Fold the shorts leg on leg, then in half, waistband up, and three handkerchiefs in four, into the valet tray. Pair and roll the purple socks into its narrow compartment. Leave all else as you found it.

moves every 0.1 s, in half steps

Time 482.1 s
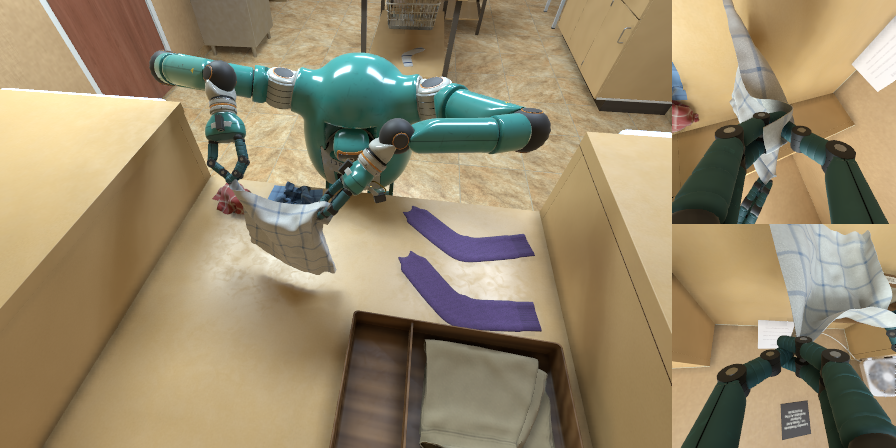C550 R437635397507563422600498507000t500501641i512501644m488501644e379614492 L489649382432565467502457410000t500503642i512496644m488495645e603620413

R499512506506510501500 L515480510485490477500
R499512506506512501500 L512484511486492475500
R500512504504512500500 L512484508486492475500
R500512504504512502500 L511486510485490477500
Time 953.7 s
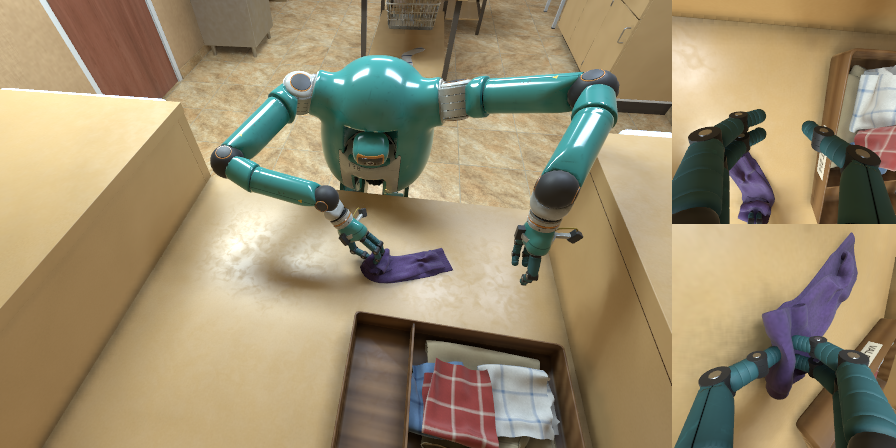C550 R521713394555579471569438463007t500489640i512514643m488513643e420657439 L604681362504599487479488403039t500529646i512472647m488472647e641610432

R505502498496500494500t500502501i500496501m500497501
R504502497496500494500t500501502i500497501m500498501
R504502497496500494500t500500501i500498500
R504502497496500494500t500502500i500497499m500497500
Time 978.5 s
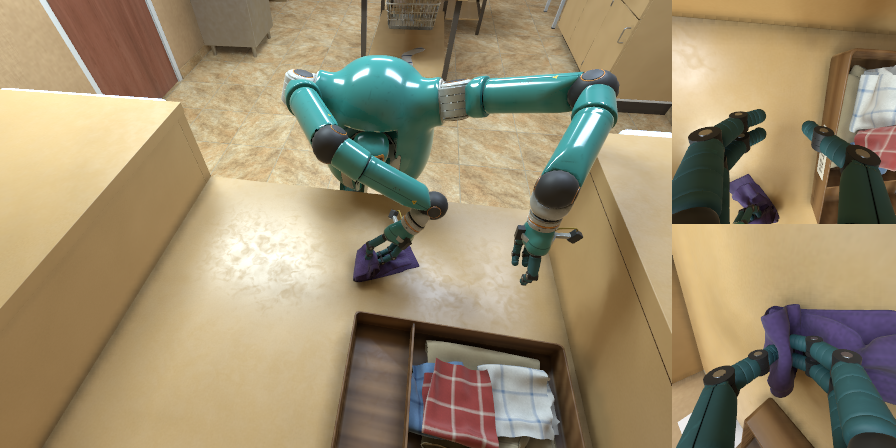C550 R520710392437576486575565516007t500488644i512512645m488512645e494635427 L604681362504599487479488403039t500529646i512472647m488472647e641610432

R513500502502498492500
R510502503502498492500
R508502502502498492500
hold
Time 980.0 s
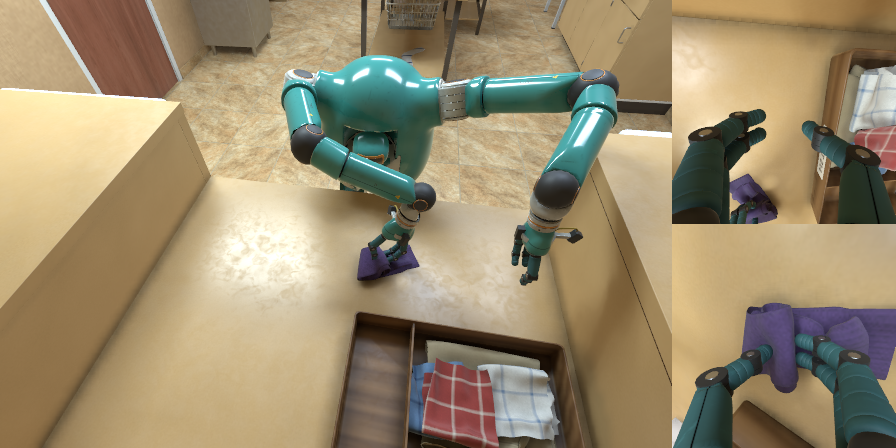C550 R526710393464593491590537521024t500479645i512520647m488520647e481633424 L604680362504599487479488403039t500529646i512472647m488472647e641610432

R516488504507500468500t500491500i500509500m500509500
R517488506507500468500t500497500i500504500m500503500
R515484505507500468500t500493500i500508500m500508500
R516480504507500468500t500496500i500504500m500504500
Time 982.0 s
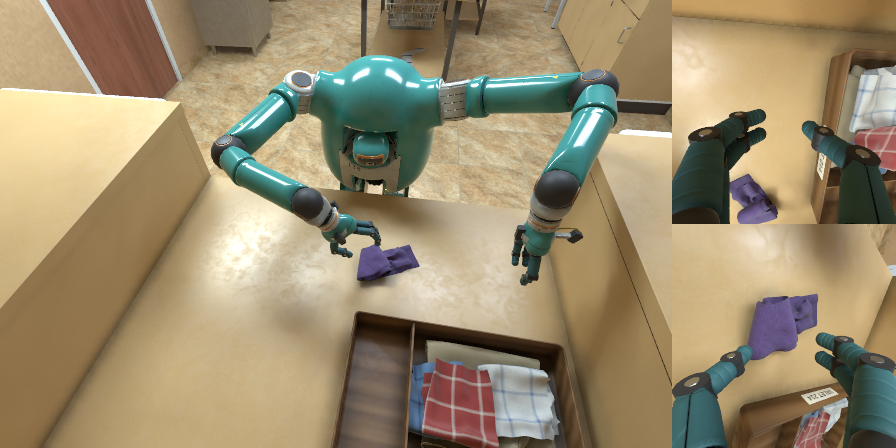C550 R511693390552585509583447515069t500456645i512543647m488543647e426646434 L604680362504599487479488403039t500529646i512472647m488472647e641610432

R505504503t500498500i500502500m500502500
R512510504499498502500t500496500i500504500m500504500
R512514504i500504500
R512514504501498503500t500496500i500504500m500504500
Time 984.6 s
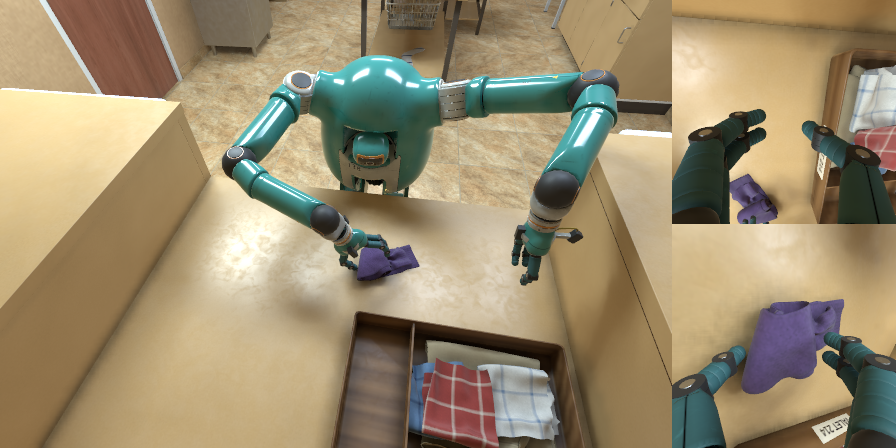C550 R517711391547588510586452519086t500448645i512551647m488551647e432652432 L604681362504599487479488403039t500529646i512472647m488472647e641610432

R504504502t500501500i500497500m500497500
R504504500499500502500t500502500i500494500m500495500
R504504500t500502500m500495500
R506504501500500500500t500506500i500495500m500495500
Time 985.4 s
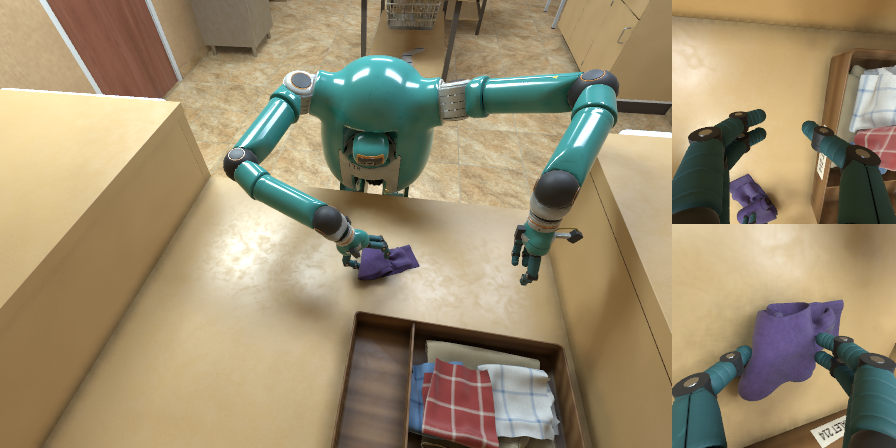C550 R519712392548587510585451519067t500457645i512542646m488542647e432654432 L604680362504599487479488403039t500529646i512472647m488472647e641610432

R505502498501500494500t500505500i500495500m500495500
R504502500501500494500t500505500i500495500m500495500
R505502503501500494500t500505500i500495500m500495500
R504502502502500492500t500505500i500495500m500495500
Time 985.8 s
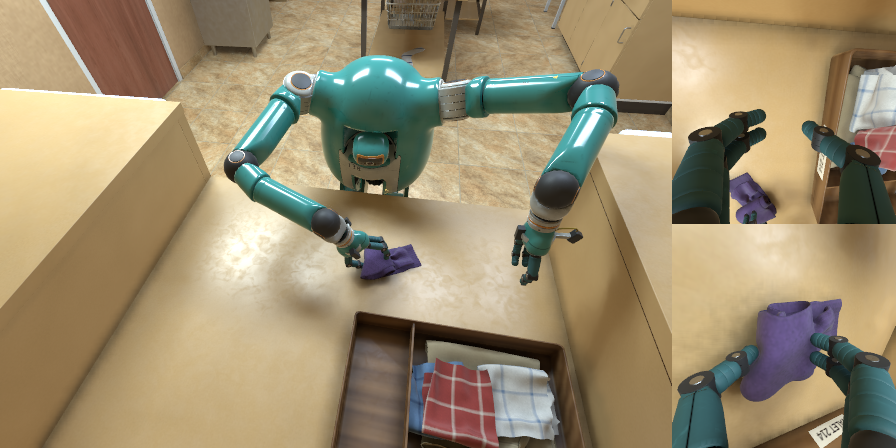C550 R520712392552585511583447518055t500463645i512536646m488536647e432656432 L604681362504599487479488403039t500529646i512472647m488472647e641610432

R502502501503500490500t500505500i500495500m500495500
R503502499503500490500t500505500i500495500m500495500
R503502499503500490500t500505500i500495500m500495500
R503502499502500487500t500505500i500495500m500495500
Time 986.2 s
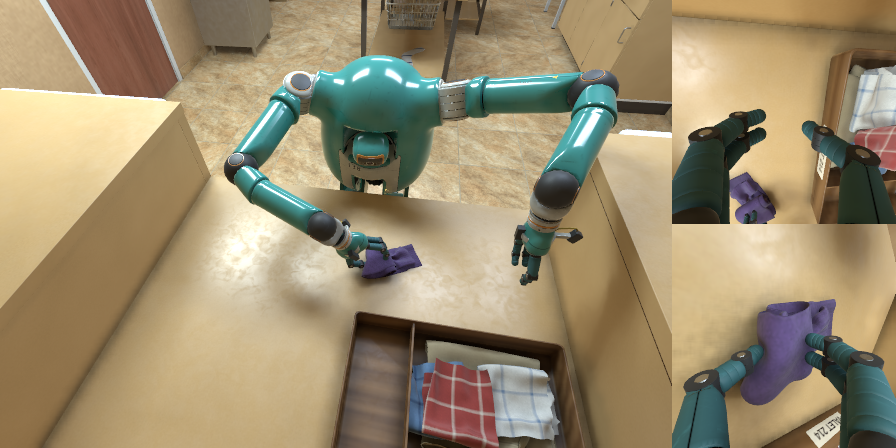C550 R521713392558581513579441517044t500469645i512531647m488531647e431659433 L604680362504599487479488403039t500529646i512472647m488472647e641610432

R502502501503500486500t500505500i500495500m500495500
R502502501504500484500t500505500i500495500m500495500
R502502501502500487500t500505500i500495500m500495500
R502502501502500492500t500505500i500495500m500495500
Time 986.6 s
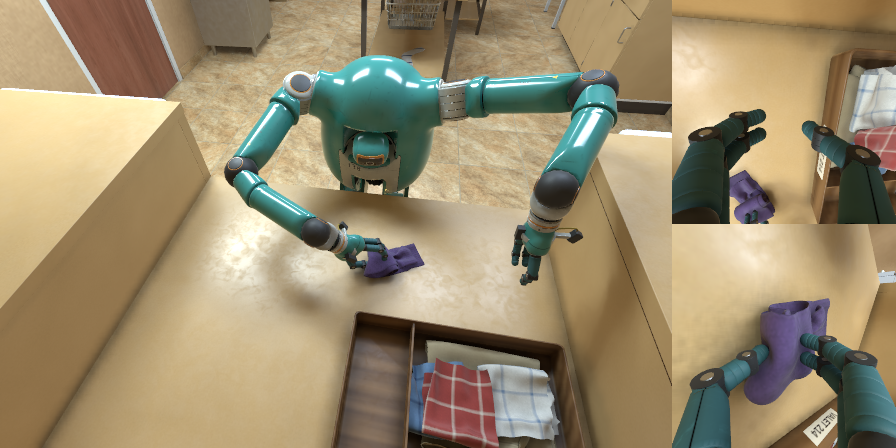C550 R521713392566574514572433516033t500475645i512525647m488525647e429664435 L604681362504599487479488403039t500529646i512472647m488472647e641610432

R502500501501500494500t500505500i500495500m500495500
R502502501501500494500t500505500i500495500m500495500
R500502500501500494500t500505500i500495500m500494500
R501502498503500495500t500501500i500499500m500499500e499504502
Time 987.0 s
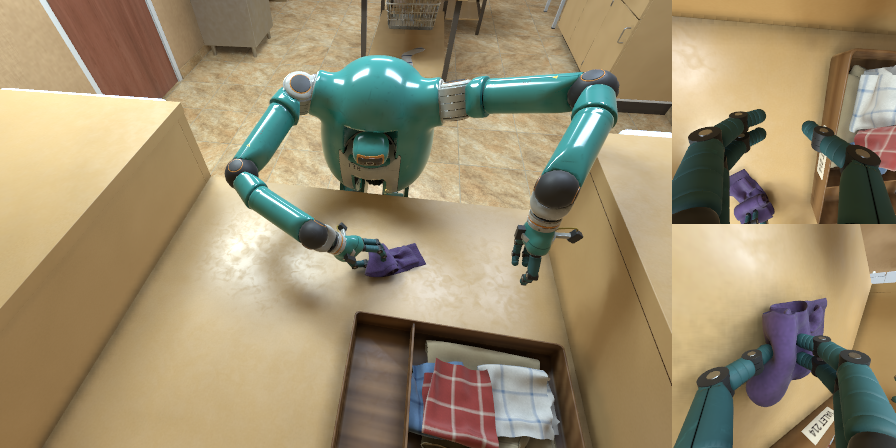C550 R522713392569571515569429515022t500480645i512520647m488519647e429666436 L604680362504599487479488403039t500529646i512472647m488472647e641610432

R501500498502500496500t500505499i500496499m500496499e499500502
Rt500509497i500493498m500493498e499498502
Rt500511496i500491497m500491497
Rt500509497i500492498m500492498
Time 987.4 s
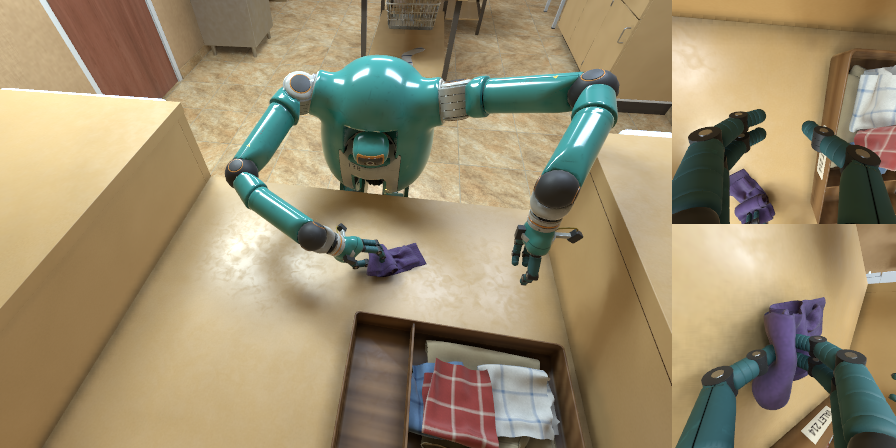C550 R522713392570569515568428515011t500487644i512515645m488514646e429666436 L604680362504599487479488403039t500529646i512472647m488472647e641610432

hold
Rt500507498
Ri500494498m500494498
hold
Rt500508497m500493498
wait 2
Ri500493498
R502496501498500508500
R504490502495500518500
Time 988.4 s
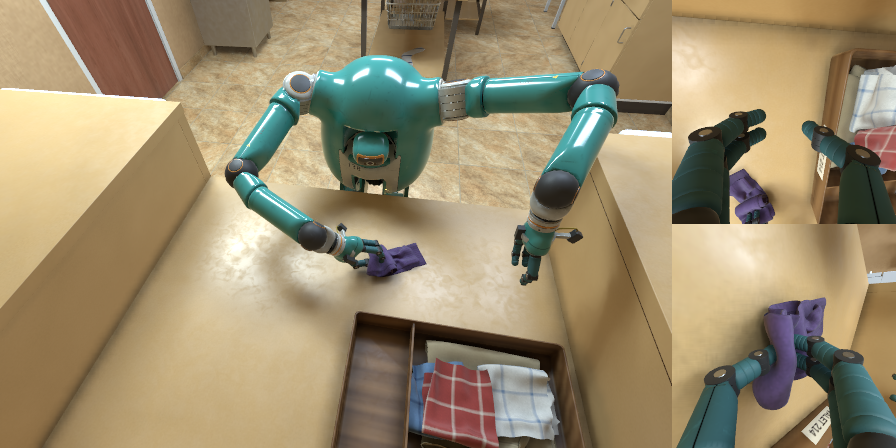C550 R522713392569571515569430515008t500488644i512513646m488513646e429665436 L604681362504599487479488403039t500529646i512472647m488472647e641610432

R504488502494502524500
R504488502496502525500
R505488503496500525500
R505488503495500527500
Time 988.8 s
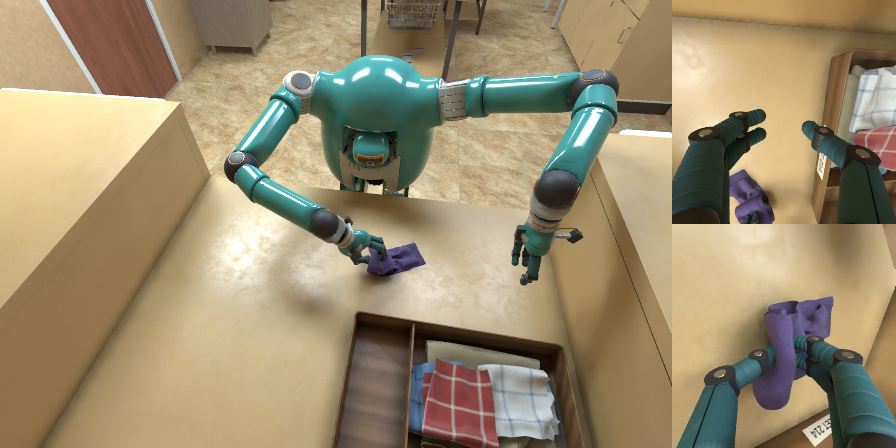C550 R522711393557581512579441516008t500487644i512513646m488513646e432656432 L604680362504599487479488403039t500529646i512472647m488472647e641610432

R505490503493500528500m500493498
R505490503494500529500
R508490502494500530500
R508490502494498530500e544450480
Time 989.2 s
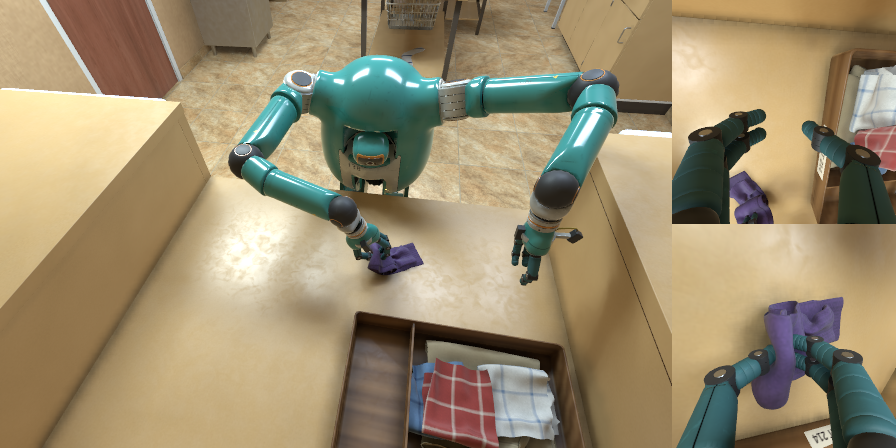C550 R523709393537593507591462519008t500487645i512513646m488512646e439647428 L604681362504599487479488403039t500529646i512472647m488472647e641610432

R507490504494498530500
R506490501494498530500
R508490502493498532500t500509496
R508492502493500532500
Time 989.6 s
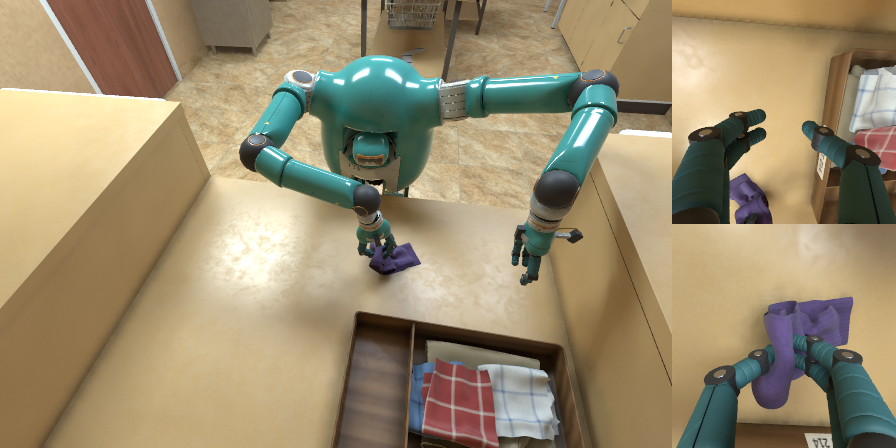C550 R524707393515599503596485522008t500487645i512512645m488512646e450638424 L604680362504599487479488403039t500529646i512472647m488472647e641610432

R510494503493500532500
R510494503493500532500
R510494503493498532500
R510496503493498532500
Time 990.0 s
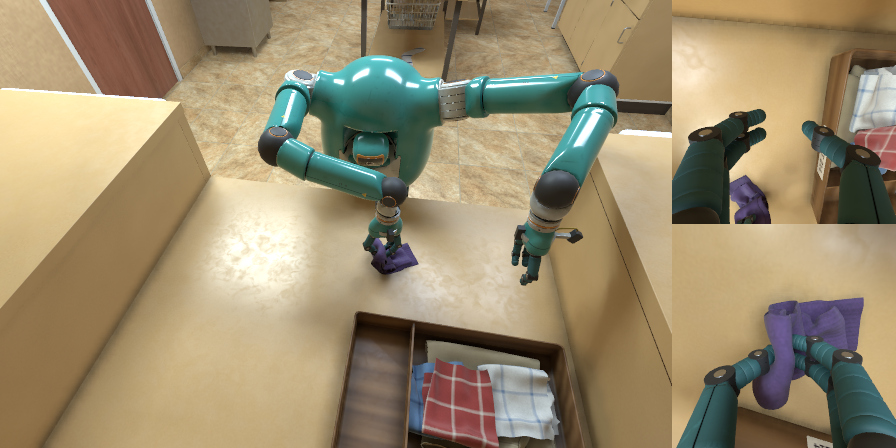C550 R526705394491600498597509522008t500487645i512512645m488512646e463632423 L604680362504599487479488403039t500529646i512472647m488472647e641610432

R510498503493498532500
R510498503493498532500
R510498503493500532500
R512498504492500529500
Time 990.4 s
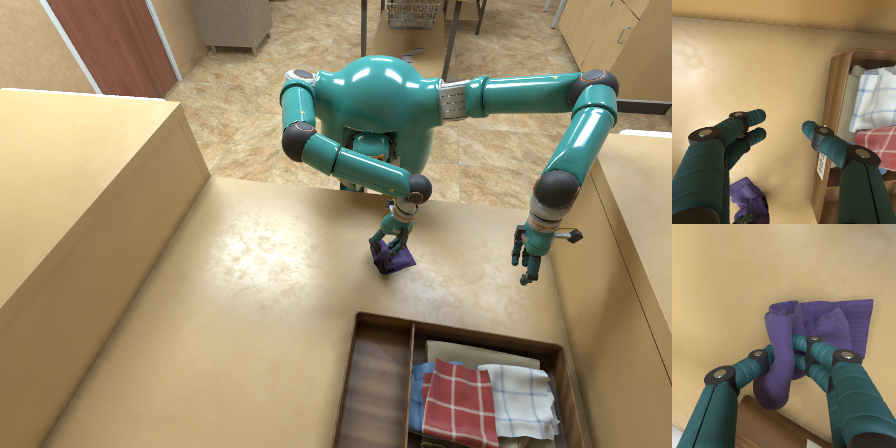C550 R527705394468595492592533522008t500487645i512512645m488512646e478630424 L604681362504599487479488403039t500529646i512472647m488472647e641610432

R512500504492498529500e571494514
R513502505493498532500
R518504505493498532500
R520506505492498529500
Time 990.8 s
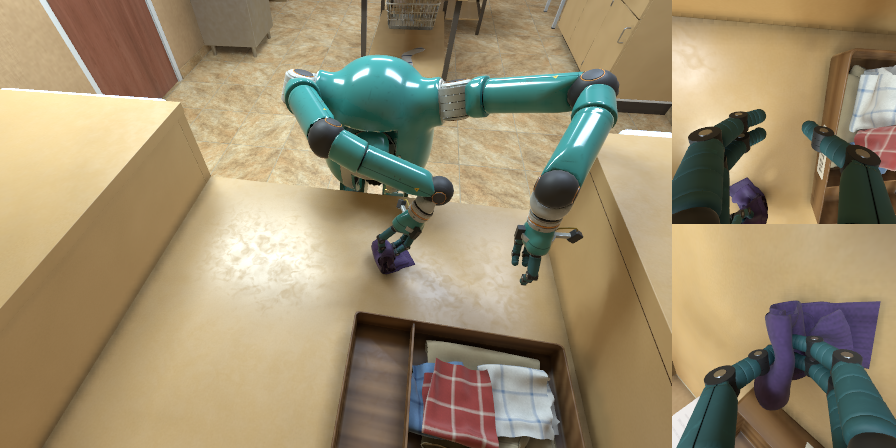C550 R530705395448584487582554521007t500487645i512512645m488512646e494631427 L604681362504599487479488403039t500529646i512472647m488472647e641610432

R520506505492498525500
R518506505494498521500
R516506504497498514500
R516506504
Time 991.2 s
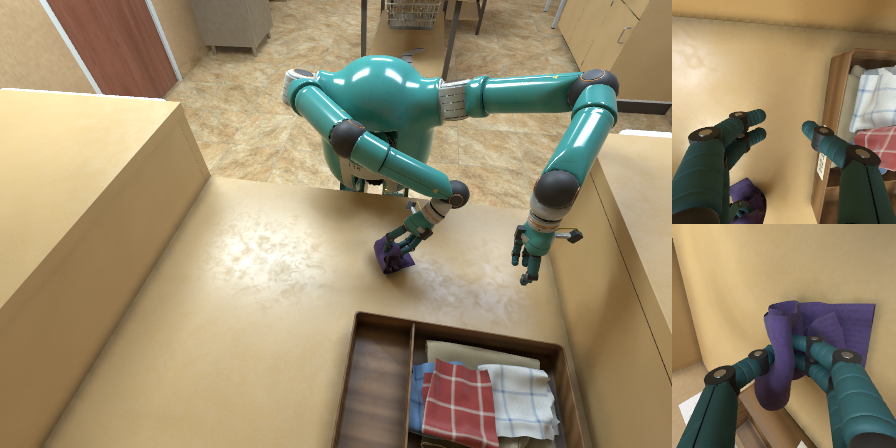C550 R534705396436575483572567519007t500487645i512512645m488512646e506636432 L604681362504599487479488403039t500529646i512472647m488472647e641610432

R513508505500498500500
R513508505
R513508505500498500500
R513506505500498500500
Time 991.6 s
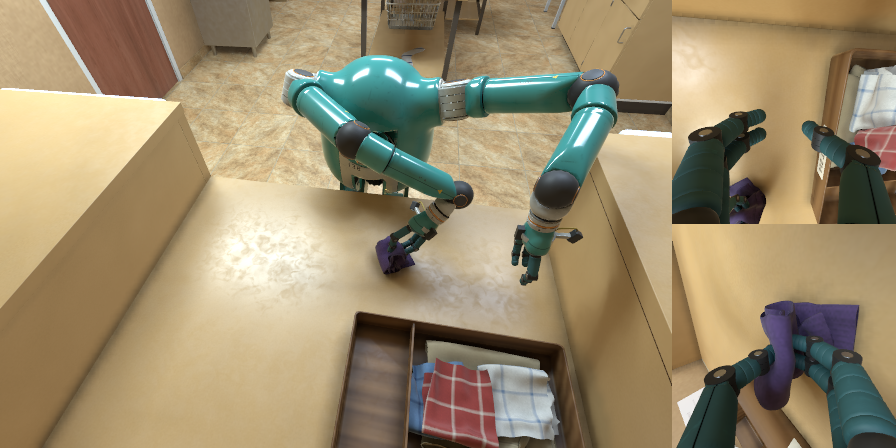C550 R536707396436575482572567520007t500487645i512512645m488512646e509638433 L604680362504599487479488403039t500529646i512472647m488472647e641610432

R508504502
hold
hold
R500500500
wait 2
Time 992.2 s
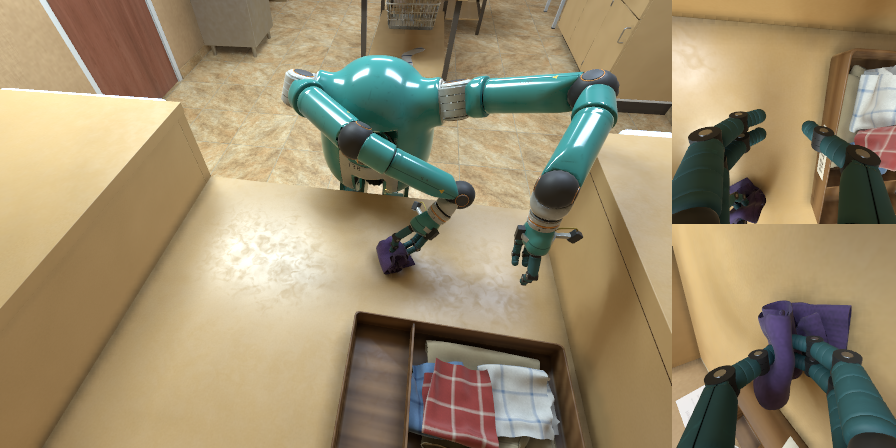C550 R538708397436575482572567520007t500487645i512512645m488512646e510638434 L604681362504599487479488403039t500529646i512472647m488472647e641610432

R504502502
R508502502499500497500
R510504503500500496500
R510504503502500496500
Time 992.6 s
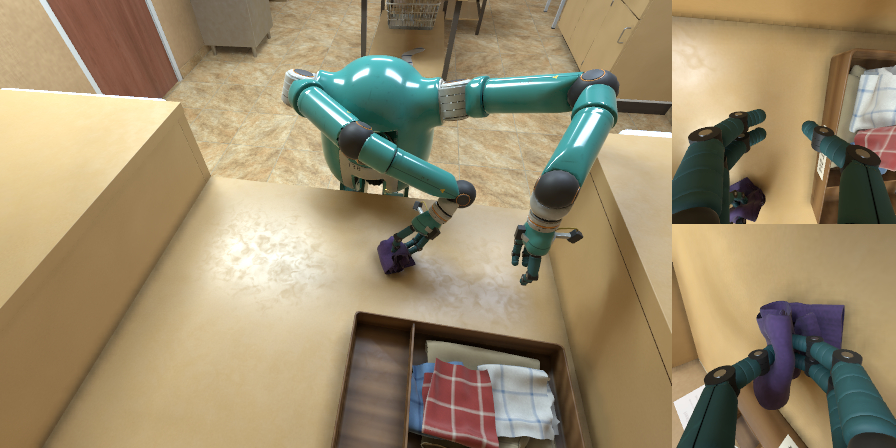C550 R539708397437576482573565520007t500487645i512512645m488512646e510639434 L604680362504599487479488403039t500529646i512472647m488472647e641610432

R510504503503500495500
R510504503502500492500
R510504503502500492500
R510504503502500492500
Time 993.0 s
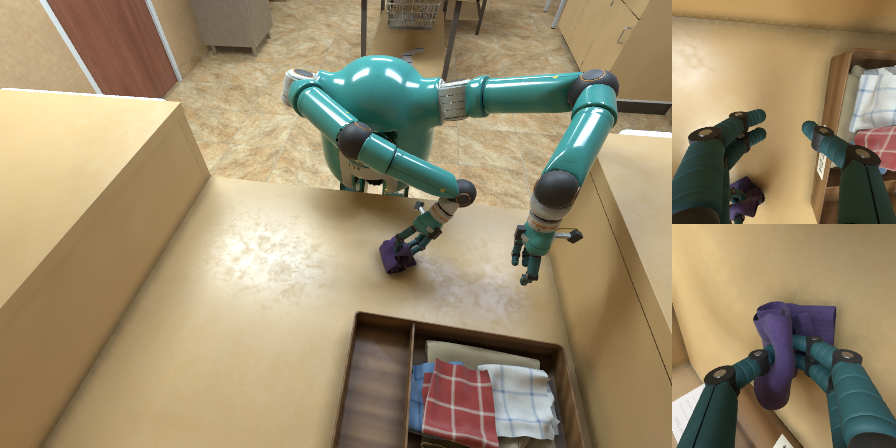C550 R541709398441579483576561521007t500487644i512512645m488512646e510639434 L604680362504599487479488403039t500529646i512472647m488472647e641610432

R510504503502500492500
R508502502502500492500i500494498
hold
R502502501
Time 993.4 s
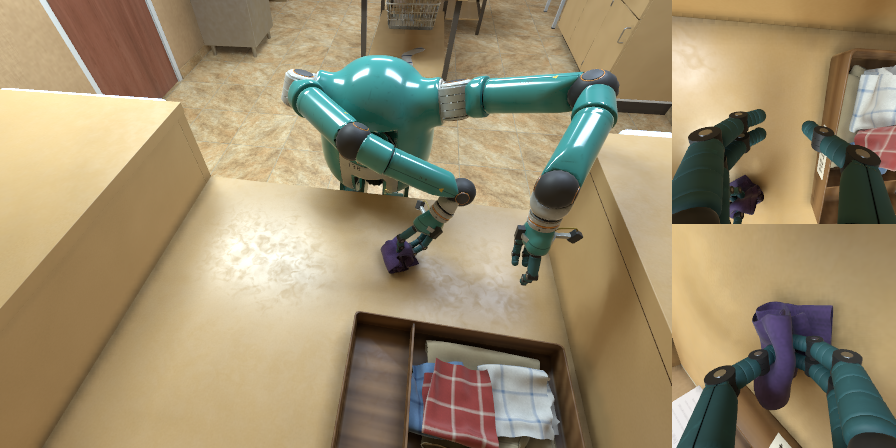C550 R543710398445582484579557522007t500487644i512512645m488512646e509638433 L604680362504599487479488403039t500529646i512472647m488472647e641610432

hold
R500500500
hold
R502500501501500498500
R506500501503500490500t500505498i500497499m500497498
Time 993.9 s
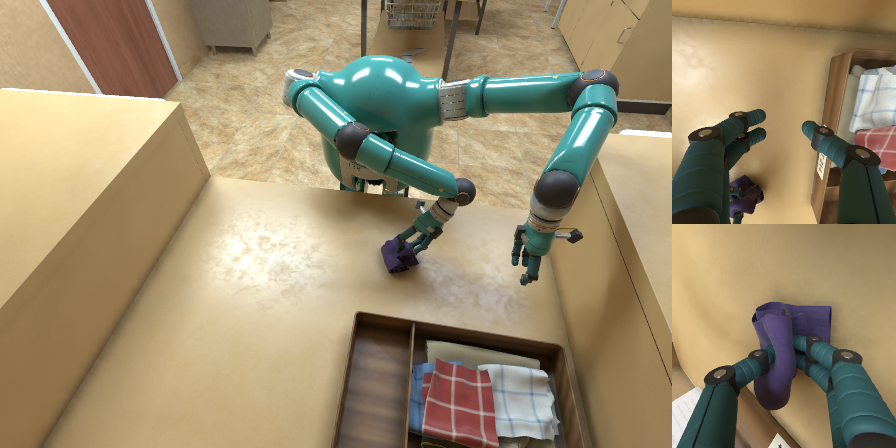C550 R543710398446583484580556522007t500487644i512512646m488512646e509639433 L604681362504599487479488403039t500529646i512472647m488472647e641610432

R510500503505500480500t500497500i500503500m500503500
R512496504507500477500t500491501i500508501m500509500e463482484
R512496504509500473500t500493501i500506501m500506501e460482482
R512494504508500471500t500488501i500511501m500510501
